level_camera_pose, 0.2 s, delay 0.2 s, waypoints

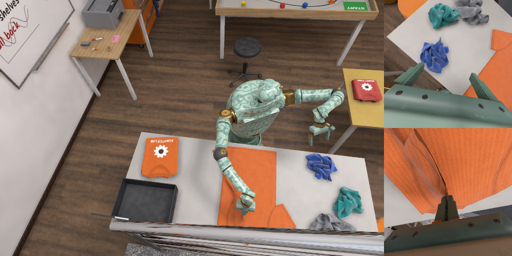R 186 1662 376, -6 96 -26, 98 1 -19, 3. L 696 1472 777, 14 88 -45, -95 -1 -32, 110. Base. Camera 1766, -8 85 53, 100 9 0
R547915344494596474598501481003 L674868444514588455405499468110 B500500500

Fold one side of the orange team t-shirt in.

R549918344494596474598501481002 L674868444514589456406498467110
